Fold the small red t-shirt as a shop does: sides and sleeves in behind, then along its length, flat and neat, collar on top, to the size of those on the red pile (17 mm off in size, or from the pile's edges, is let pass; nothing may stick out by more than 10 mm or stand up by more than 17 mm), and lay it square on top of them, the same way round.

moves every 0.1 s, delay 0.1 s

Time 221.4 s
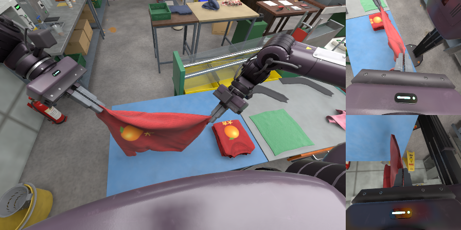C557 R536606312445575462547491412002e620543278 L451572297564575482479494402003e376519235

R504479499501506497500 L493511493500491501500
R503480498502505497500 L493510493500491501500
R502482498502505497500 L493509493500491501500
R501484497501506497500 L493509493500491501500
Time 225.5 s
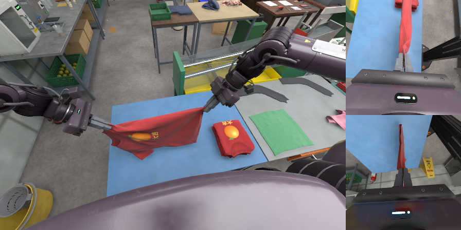C557 R532612329452586483521493403002e616539285 L439613309560580506520492402003e371538234

R494518530502500496500 L493517529501499505500
R494517531504500496500 L493518531502500506500
R494518531506501496500 L493519532503500507500e514494534
R494520531508501496500e478499521 L492520531505500508500
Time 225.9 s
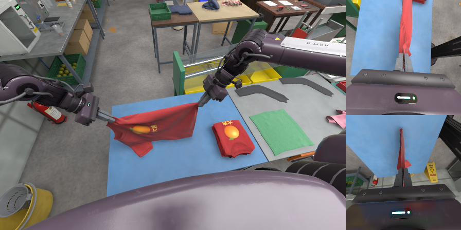C557 R529621343457589487521496402002e607538295 L436621323554584508520496402003e375536248

R494522531510500496500e480500519 L492521530507499509500
R494523530511501496500e481503517 L493524529508499509500
R494525529512501496500 L493525529509499509500
R494525529512501496500 L493526529510499509500
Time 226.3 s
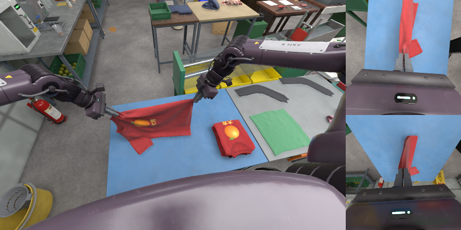C557 R526631357463593501521510403002e599538302 L433631337542589518520510403003e380537258

R494526529512501497500 L493527529510499508500
R494527529513501498500 L493527528510498508500e510521518
R495527528513502498500 L493527527510498508500
R495526526512502498500 L493527526510498507500
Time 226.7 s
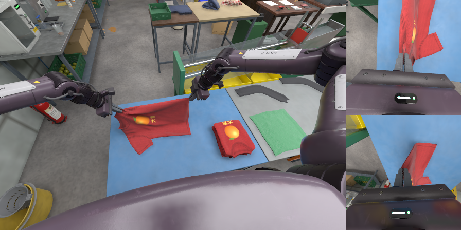C557 R523644370467593519520526406002e592544307 L430644350531590531520526405003e384544265

R495526525511502498500 L494526525510498507500
R495526525510502498500 L494526524509498506500
R496527524510501498500 L494527523508498505500
R496526522509501499500e478518509 L494527522507498505500
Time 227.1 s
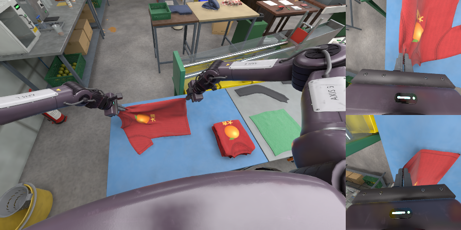C557 R521657382471590533519539410003e585552312 L428656361523588543519539410003e390553272

R496525520507501500500e479521507 L494525520506498504500
R496524519506501500500e481527504 L495524518505499503500
R497524517505501499500e480528503 L495524516504499503500
R498522515504501499500 L496523515504499502500
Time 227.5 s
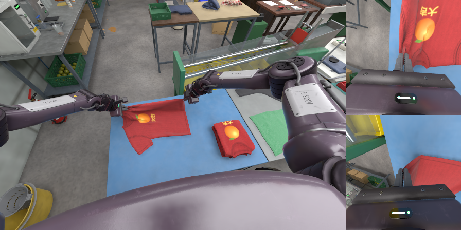C557 R519668390472587541519547414003e577562314 L426668370518585549518546413003e397562277

R497521513503501500500 L496522513503499502500
R497520512502501500500 L496520511
R498519511502501500500 L497519510502499501500
R499517509502500500500 L498517509
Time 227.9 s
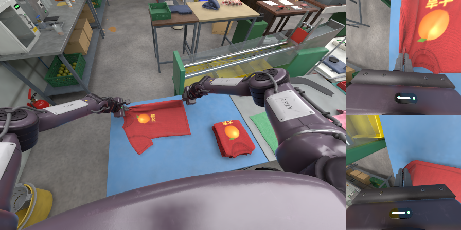C557 R518678397473586544518549415003e568571314 L424678376516584552518549415003e406571280

R499515507 L498516507
R499513506 L498513506
R499511505 L498511505
R500506502 L499505502
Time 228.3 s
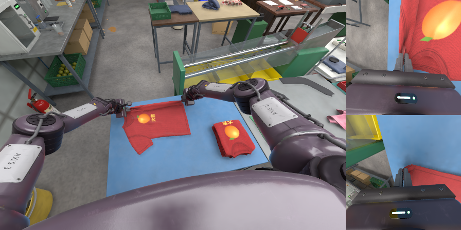C557 R517685400472585544518550415003e559578313 L423685380515584552518550415003e415580282

hold
hold
hold
hold
